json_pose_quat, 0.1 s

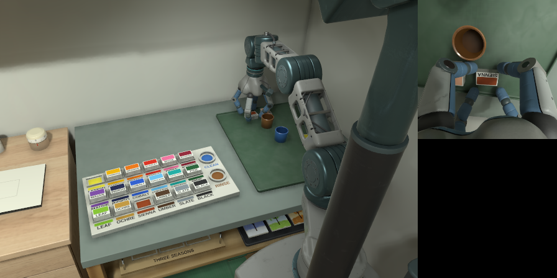R 712 -159 31, 0 0 -100, 66 75 0, 58, tips 0 -39 158, 38 0 157, 0 38 157, -38 0 157. Base. Camera -250 427 774, 72 -31 -62, -39 -92 0
{"arm": {"position": [0.712, -0.159, 0.031], "rotation": [0.000, 0.355, 0.935, 0.002], "gripper": 0.058, "thumb": [0.000, -0.039, 0.158], "index": [0.038, 0.000, 0.157], "middle": [0.000, 0.038, 0.157], "ring": [-0.038, 0.000, 0.157]}, "base": [0.000, 0.000, 0.000]}

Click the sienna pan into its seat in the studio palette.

{"arm": {"position": [0.712, -0.159, 0.027], "rotation": [0.000, 0.357, 0.934, 0.002], "gripper": 0.057, "thumb": [0.000, -0.037, 0.158], "index": [0.036, 0.000, 0.157], "middle": [0.000, 0.037, 0.157], "ring": [-0.036, 0.000, 0.157]}}
